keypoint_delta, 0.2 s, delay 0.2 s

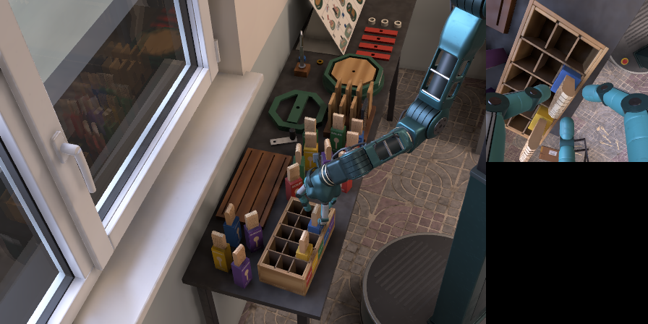R 86 1363 1062, -9 100 3, 91 10 -40, 43, tips 0 -31 152, 26 15 152, -26 15 152. Base. Camera 1527, -7 73 68, 100 9 0

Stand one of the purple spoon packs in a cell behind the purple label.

R500489500496500502504500498t500500500i501501500m498501501 B500500500
